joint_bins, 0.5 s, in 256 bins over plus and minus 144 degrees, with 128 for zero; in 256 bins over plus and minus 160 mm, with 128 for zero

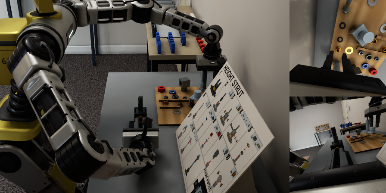R joints 51 55 -100 102 10 43 -145, 322 -48 58, 1 100 0, 100 -1 0, 12. L joints 91 19 -112 46 -74 75 -66, 600 205 66, 0 0 -100, -100 1 0, 28. Torso joints 335. Base. Camera 308 -1038 669, 3 89 -46, 100 -3 0

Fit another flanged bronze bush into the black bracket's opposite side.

128 126 129 128 128 126 128 28 128 128 128 128 128 128 128 64 128 128 128 128
